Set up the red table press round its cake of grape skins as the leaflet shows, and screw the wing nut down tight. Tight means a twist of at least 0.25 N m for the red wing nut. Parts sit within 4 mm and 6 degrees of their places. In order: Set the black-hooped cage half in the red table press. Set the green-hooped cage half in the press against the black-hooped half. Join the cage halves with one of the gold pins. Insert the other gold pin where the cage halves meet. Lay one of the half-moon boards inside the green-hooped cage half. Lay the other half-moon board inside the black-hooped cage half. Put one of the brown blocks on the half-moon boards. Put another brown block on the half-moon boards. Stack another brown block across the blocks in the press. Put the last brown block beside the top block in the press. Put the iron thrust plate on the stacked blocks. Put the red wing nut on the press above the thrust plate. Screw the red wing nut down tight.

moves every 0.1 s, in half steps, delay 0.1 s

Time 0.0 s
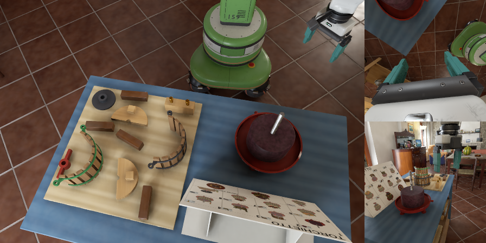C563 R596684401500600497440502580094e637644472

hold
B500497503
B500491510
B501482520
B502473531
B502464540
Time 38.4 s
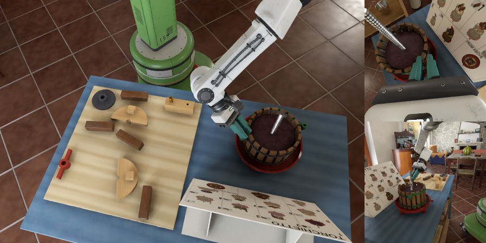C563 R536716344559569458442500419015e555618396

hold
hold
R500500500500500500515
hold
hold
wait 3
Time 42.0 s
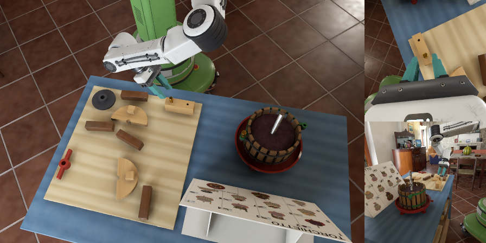C563 R469730396554579471453500412036e504642387

R521528490500498500500
R525534488
R521528490500500500464
R514518493
hold
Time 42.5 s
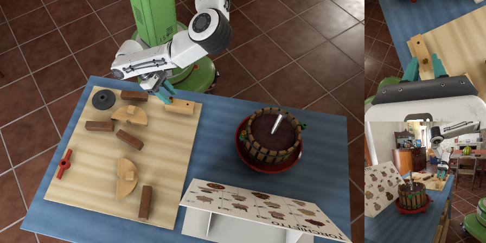C563 R474736394555579471453500412036e507645387

hold
hold
hold
hold
R500500500
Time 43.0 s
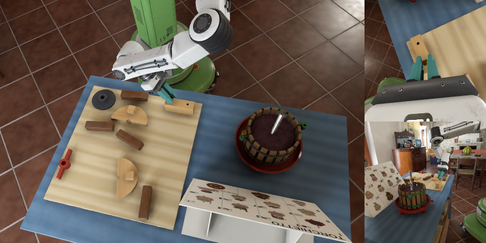C563 R474737393555579471453500412014e508646387

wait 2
R500474500e501478496
R500446500e506458492
R503420499e515446491
R512406496e524436492
R534406484500502500500
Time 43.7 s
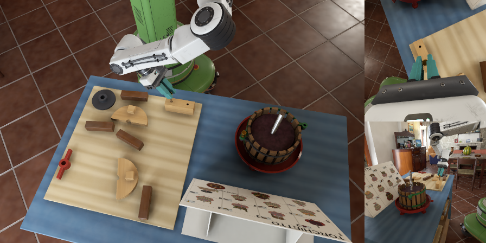C563 R474727393554579471453500412014e509638386

R559418472500506500500
R579436464502506501500
R589450460502508504500e603432518
R597462459504510505500e613434529
R600468461504510505500e613440539
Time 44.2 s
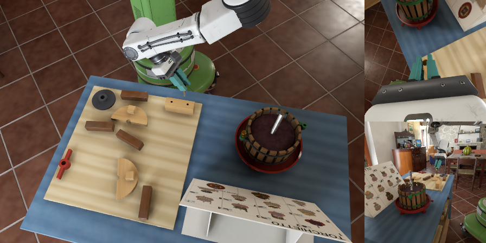C563 R490707386551580469449500414014e530619387

R602474462504508505500e614446549
R601480464502508504500e610452556
R604486466502510504500e598456562
R606488467501510503500e590458567
R607492468502510501500e582466568
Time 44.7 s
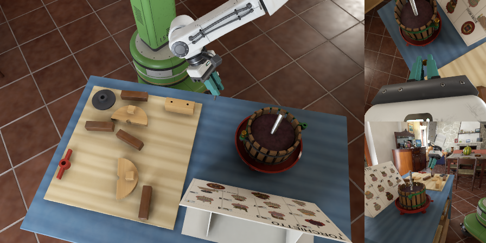C563 R518701376545583468442500419014e560605401

R606494467500510500500e584488572
R606496467498510499500e582502576
R607498468497512498500
R609496466496512495500
R608496463494510494500
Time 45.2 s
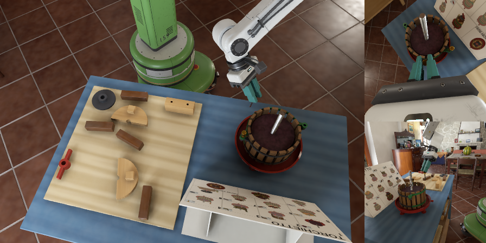C563 R547700367542583463434500425014e581601420

R606496462493510496500e549514564
R605498464495512497500e547520562
R605500464495512497500
R600504465495512497500
R577512474497508498500
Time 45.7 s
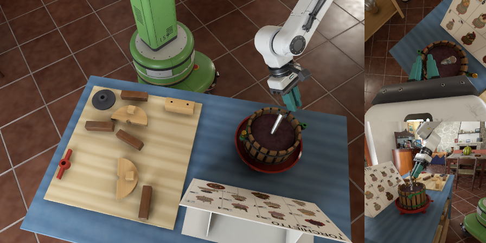C563 R576699357541580456426500432014e592603436

R550516483498506499500
R523512491
hold
hold
hold
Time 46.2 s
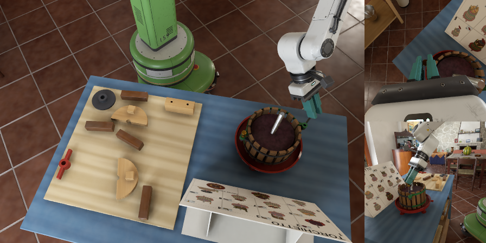C563 R588702353539579452423500436014e595606440

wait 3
R498510499
R497520501503502499500
R499522502
R499520502500500500500
R500520500
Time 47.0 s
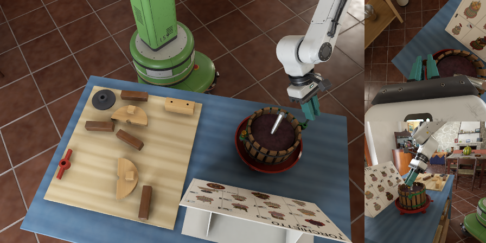C563 R588705353539579453423501437014e595608438

R500522500
R499526502
R500532500
R500534500
R500532500
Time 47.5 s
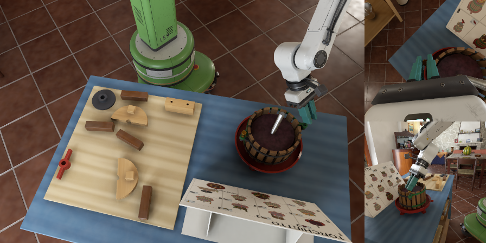C563 R588712353539579453423500436014e595614437

R499518502e497508493
hold
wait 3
R498500499500500500516
hold
hold
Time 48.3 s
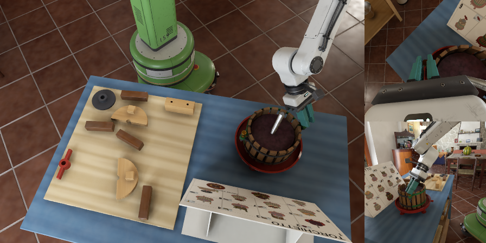C563 R588717353539579453423500436014e595616436

hold
hold
hold
hold
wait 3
R491480513
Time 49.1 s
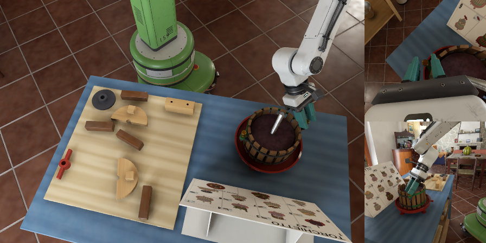C563 R587717353539579453423500436030e595616436

R476464525500500500516
R452462533500502500500
R428472536500504500500
R410488539500506500500
R399504536500508500500
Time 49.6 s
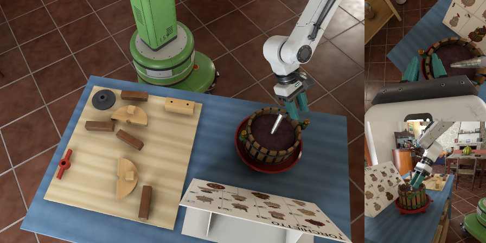C563 R578710359538579452422500437040e595611438

R395516532500512500500
R395520529500514500500e478528454
R395524529503514499500e470530444
R395526529503514499500
R395526529502514501500
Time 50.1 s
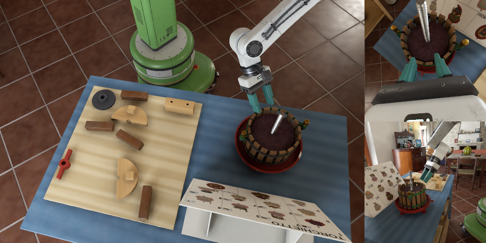C563 R550714368533579448416500446046e590617428

R395526529502516501500
R395524529502516501500
R395524529502516501500
R395524529500518500500
R395524529498520499500
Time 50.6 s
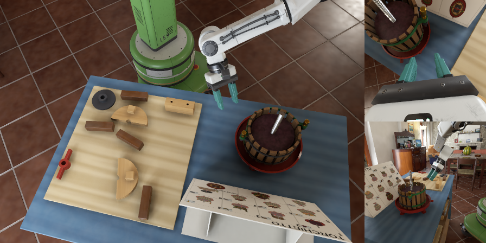C563 R522720375525580445409500459046e578630413

R395522529497520498500
R393520528496520499500
R393520528496520499500
R393520528496522499500
R393518528493522500500e399542464
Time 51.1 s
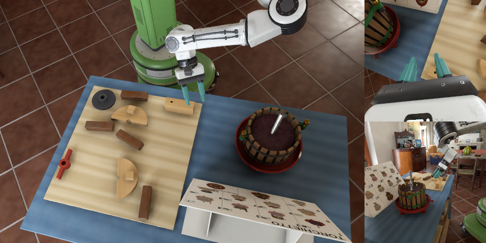C563 R493727383515578439403500476046e557645399

R393518528491522499500
R393518528491524499500
R391518527493524500500
R391520524493524500500
R392522522493526500500
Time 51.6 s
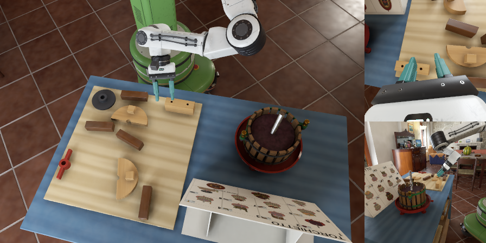C563 R464732390502574432400500497046e530656392

R391522519494526501500
R396522515494526501500
R417518510496522502500
R443514506499516502500
R470508502499508502500
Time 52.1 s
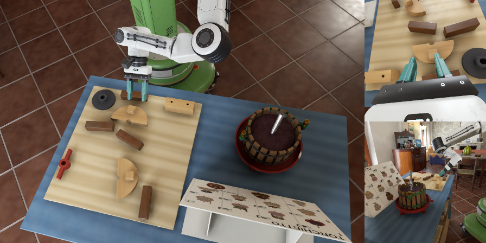C563 R437738395486570430402501520046e508662392

hold
hold
hold
hold
hold
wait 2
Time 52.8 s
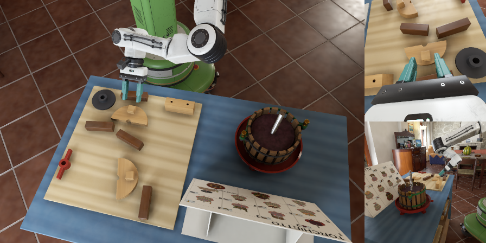C563 R433739395483569430403500523046e505662393

hold
R501500498
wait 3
R497510491
R494520480
R493524474
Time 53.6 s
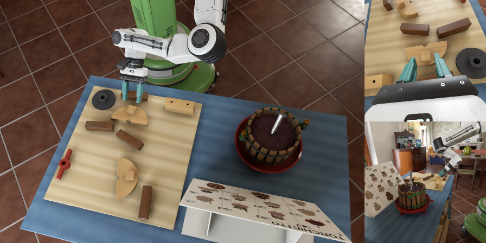C563 R433740394483569430403500523046e506662393

R493524474
R494522477
R495518482500500500460
R498510489500500500460
R498504496500500500460
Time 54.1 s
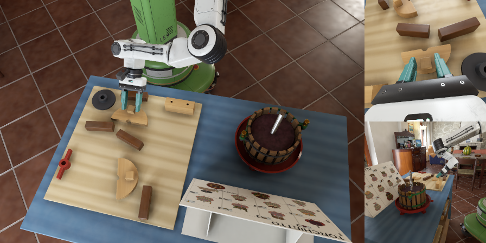C563 R432746387484569430403500523046e506664394

R500500500
R500500500500500500462
hold
hold
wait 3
R506482499
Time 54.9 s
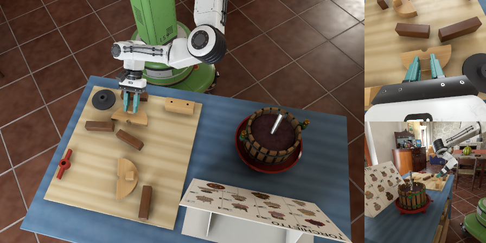C563 R431746387483569430403500523027e505664394

R515464495
R542452487502498501500e541456482
R569450479503496499500
R590452473503494499500
R596456470504490498500
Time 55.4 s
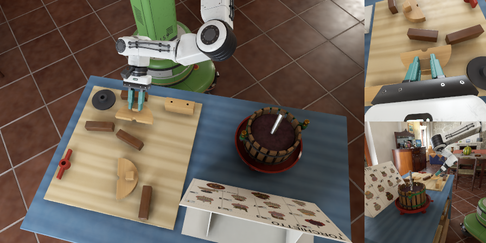C563 R440737384484570430402500522027e514656390

R602458469507488497500
R602458469508488498500
R601458471508488498500
R601458471508490498500
R601458473508490498500
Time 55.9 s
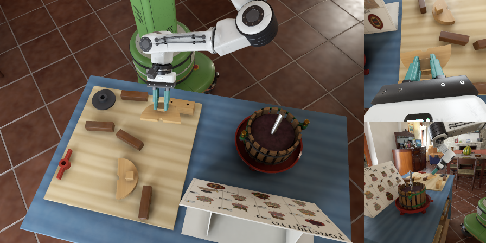C563 R467726376492575434401500512027e540641391

R603458475508490498500
R602458476506490499500e585428542
R604460477504488501500e581430548
R604462480500490500500e576430555
R606462481497490501500
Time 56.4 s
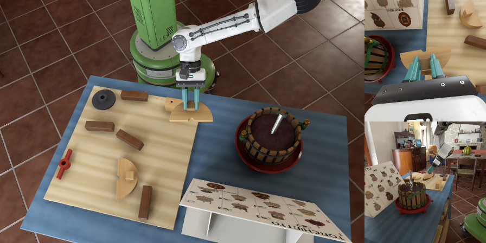C563 R495715370499579439400500503027e565623401

R608466485496490499500
R608462485491490499500
R609468488489490498500
R610470489489490498500
R612476490491490499500
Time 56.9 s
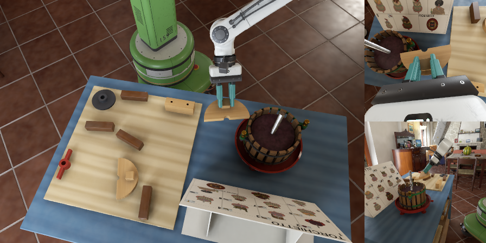C563 R524706366504575434400500494027e583608420

R613482493491492499500
R608498492491492499500
R599514491493492500500
R570530491496494499500
R542534492498496499500
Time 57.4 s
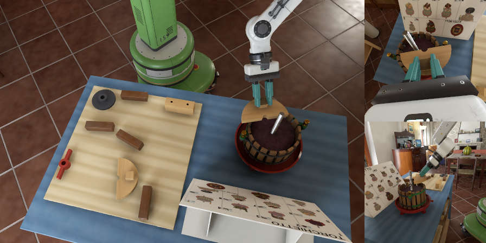C563 R553704363510570429401500486027e594603439

R517524497
R506508499
hold
hold
hold
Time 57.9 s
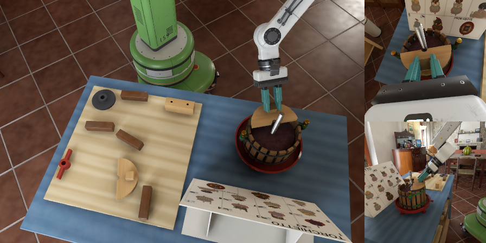C563 R558709362512570429401500484027e596607441

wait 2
R501504491500498500500
R501512484
R500518486
R499520494497500501500
R500522500
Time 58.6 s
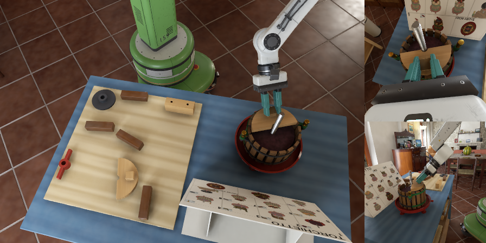C563 R558712360512569429401500483027e595609438

R502522501
R500522500
R499520502
R499512502
hold
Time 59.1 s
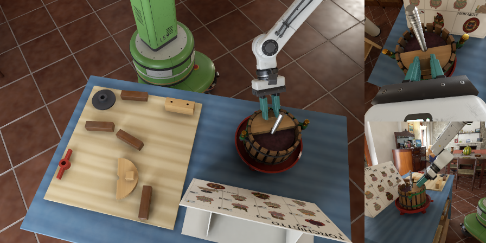C563 R559718360512569429401500483027e596616438

hold
hold
hold
R500500500500500500510
R499500502500500500507
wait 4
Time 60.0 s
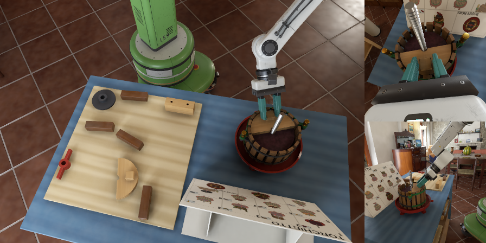C563 R559718360512569429401500483037e596617438

hold
hold
R496482517
R491468532
R472464532
R451470520500500500512
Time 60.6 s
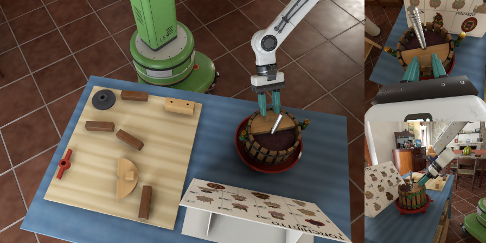C563 R558715363512569429401500483034e597614441

R423484500
R402498481498502499500
R394510468497502498500
R396514462496502499500
R395518459497504501500
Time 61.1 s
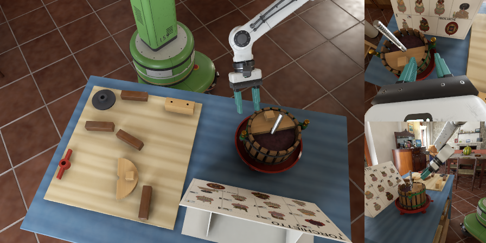C563 R537712362512568428401500484046e591619428

R396520458497504501500e433548420
R398520459496502499500e422548422
R397520461496502499500
R396522462496504499500
R396522465
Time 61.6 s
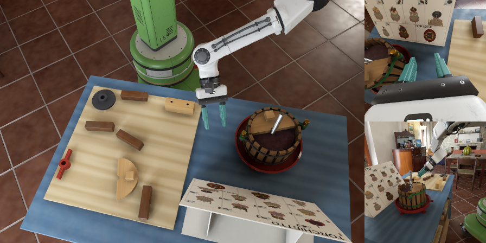C563 R509717351510566425401500486046e572633407

R396524469497504501500
R394524471496504499500
R394526471496504499500
R393526473496504499500
R396528472
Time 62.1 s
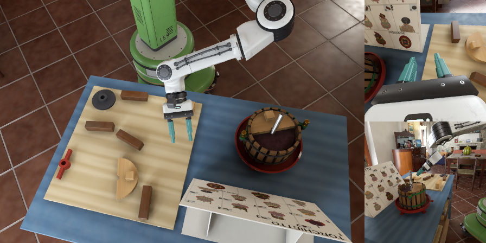C563 R481724342508563423401500490046e548646395

R396528472497504501500
R396528469497504501500e399528486
R396528469496504499500e393526492
R398530469496504499500e395528500
R406530469e402528507
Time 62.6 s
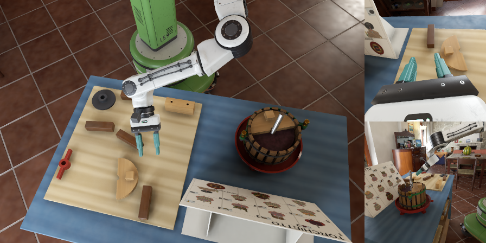C563 R452732334506561421400501492046e521655390

R428526471497502501500e421522510
R452522475
R477510485
R493504496499502502500
hold
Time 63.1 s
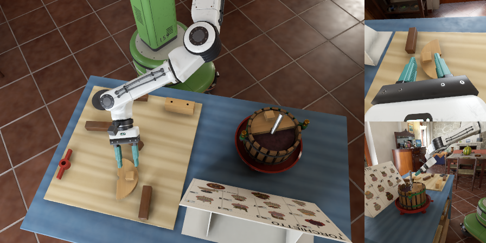C563 R436739327506559420400501493046e502660392

hold
R500498500
hold
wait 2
R501508488
R501516477500502500500
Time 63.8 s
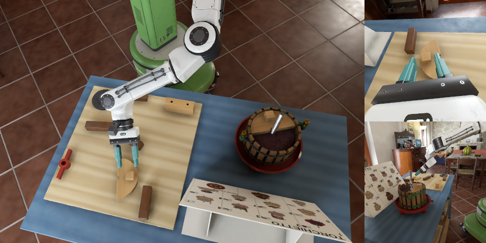C563 R436739327504559419400500494046e503660392

R500520471
R500520471
R501518477
R500514481500500500460
R502508487500500500460
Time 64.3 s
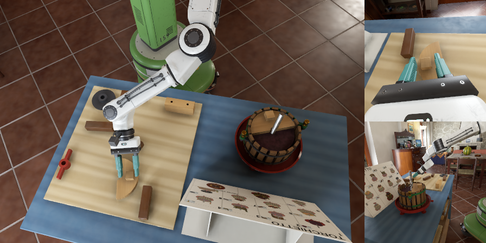C563 R436744320504559419400500495046e499663394

R500504493500502500460
hold
R500498500498500499460
hold
hold
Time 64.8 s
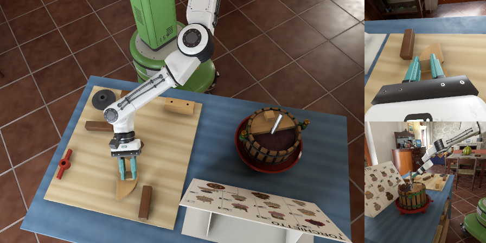C563 R436745318504559419400500496028e497664394

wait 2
R504476501
R512454501500502500500
R535438497500508500500
R560436496500514500500e602450476
R581440494500522500500e620444481
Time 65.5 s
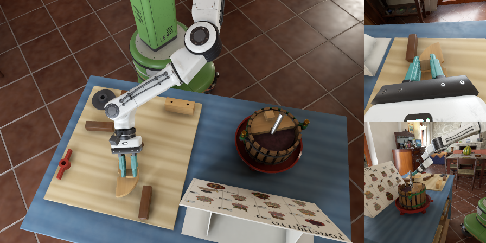C563 R439737319502559419400501498027e505659391

R590452495500528500500e633444494
R597460495500530500500e634448507
R599464496499532502500e626446516
R597464495499534502500
R597462495500534500500
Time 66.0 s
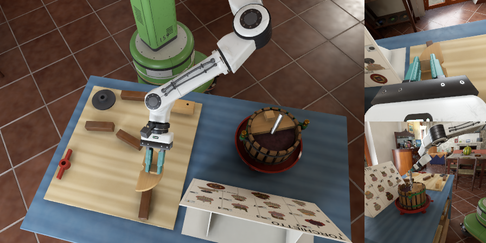C563 R463724317482558421403500523027e539644391

R595460493500532500500
R594458495499532502500
R595458493497532501500
R595458493499534502500
R595460491500534500500
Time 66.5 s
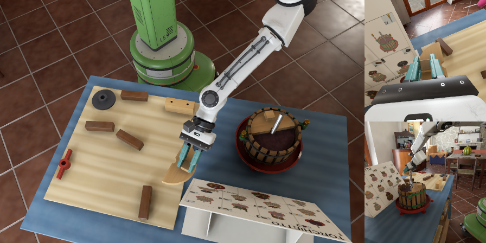C563 R488714316458557429414501551027e561626399

R598464490500532500500
R599470488500532500500
R600474490500532500500
R600480494501532498500
R600486501501532498500
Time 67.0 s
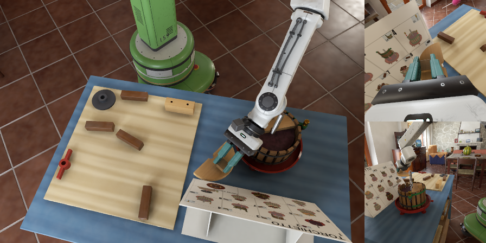C563 R515705313439557445433501574027e568614405

R600490511501534498500
R602494524500534500500
R598502541500532500500
R592510553501532498500
R582514564501532498500
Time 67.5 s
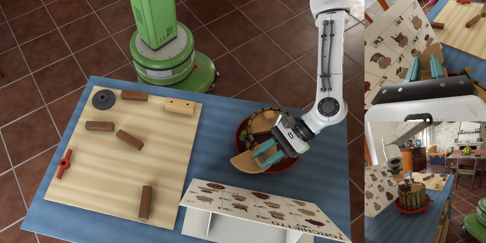C563 R542703318426558466459501591027e573623408

R570518568500530500500
R551518560502524501500
R531512547502518501500
R512506525500510500500
hold
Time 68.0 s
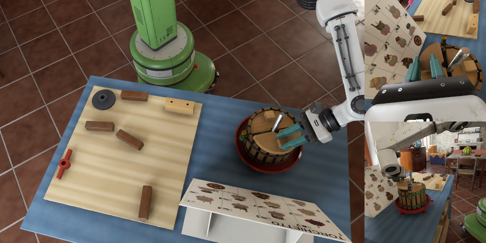C563 R560707333421559485481500598027e576632411

hold
hold
R500498500
hold
hold
R499498502
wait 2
